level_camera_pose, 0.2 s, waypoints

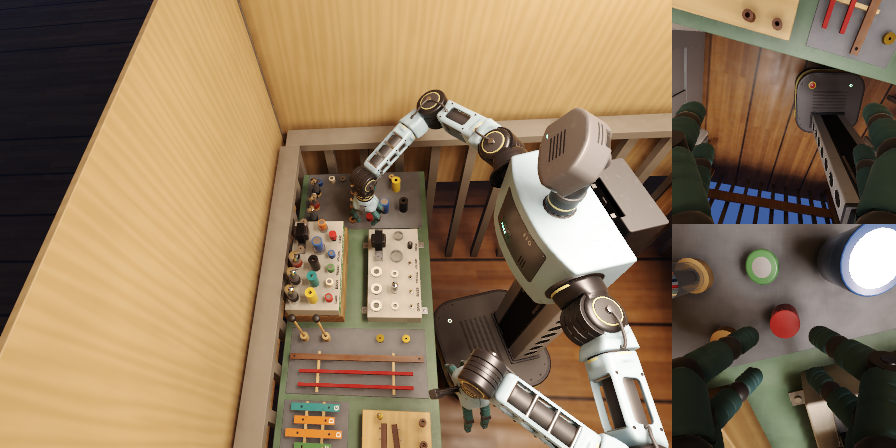R -45 1305 811, 0 100 -1, 95 0 -31, 36, tips 19 -26 131, 19 26 131, -19 26 131, -19 -26 131. L 168 1056 167, 0 100 0, -19 0 98, 112, tips 19 66 131, 19 -66 131, -19 -66 131, -19 66 131. Base. Camera 2176, -10 85 51, 99 12 0
R489826453500600499595500469036t500500500i500500500m500500500r500500500 L542764292500600500481500598112t500500500i500500500m500500500r500500500 B500500500

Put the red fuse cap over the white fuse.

R489829453500600499595500469036
